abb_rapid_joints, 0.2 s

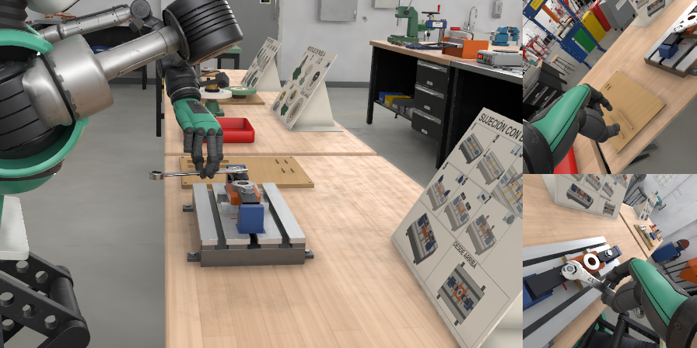R joints 123 -1 -108 92 106 -111 161, 404 17 108, -8 -7 -99, 23 -97 5, 12, tips 16 33 124, 23 60 125, 7 60 126, -10 43 56, -22 42 51. L joints 100 92 -73 106 105 -70 -16, 476 398 194, 1 -1 -100, -86 51 -1, 17, tips 15 -25 124, 15 -69 125, 6 -43 74, -10 -40 66, -21 -39 60. Torso joints 202. Base. Camera 32 -1099 437, 39 88 -27, 92 -39 4
T_ROB_R: MoveAbsJ [123.1,-1.4,-108.0,92.3,106.2,-111.2,161.4], vmax, fine, tool0;
T_ROB_R: g_MoveTo 12.3;
T_ROB_R: Set_thumb [15.9,33.0,124.2];
T_ROB_R: Set_index [23.3,60.3,125.5];
T_ROB_R: Set_middle [6.7,60.3,125.6];
T_ROB_R: Set_ring [-9.8,42.6,56.2];
T_ROB_R: Set_little [-21.9,42.0,50.8];
T_ROB_L: MoveAbsJ [99.9,91.9,-72.7,105.7,105.0,-70.1,-16.3], vmax, fine, tool0;
T_ROB_L: g_MoveTo 16.6;
T_ROB_L: Set_thumb [15.1,-24.5,124.3];
T_ROB_L: Set_index [15.0,-69.2,125.4];
T_ROB_L: Set_middle [6.3,-43.0,74.1];
T_ROB_L: Set_ring [-9.8,-40.3,66.3];
T_ROB_L: Set_little [-21.4,-39.2,59.8];
Set_torso [202.3];
Set_base [0.0,0.0,0.0];

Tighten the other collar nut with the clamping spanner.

T_ROB_R: MoveAbsJ [124.8,-1.5,-109.4,93.4,107.9,-109.3,161.1], vmax, fine, tool0;
T_ROB_R: g_MoveTo 0.3;
T_ROB_R: Set_thumb [18.1,54.9,116.2];
T_ROB_R: Set_index [21.8,47.4,120.7];
T_ROB_R: Set_middle [6.1,49.0,120.1];
T_ROB_R: Set_ring [-9.8,42.8,56.0];
T_ROB_R: Set_little [-21.5,41.7,51.3];
T_ROB_L: MoveAbsJ [99.8,92.0,-72.8,105.7,105.0,-70.0,-16.3], vmax, fine, tool0;
T_ROB_L: g_MoveTo 16.7;
T_ROB_L: Set_thumb [15.0,-24.7,124.3];
T_ROB_L: Set_index [14.4,-68.6,125.0];
T_ROB_L: Set_middle [6.2,-43.2,74.4];
T_ROB_L: Set_ring [-9.9,-40.0,65.4];
T_ROB_L: Set_little [-21.2,-39.2,59.9];
Set_base [0.1,-0.1,0.0];
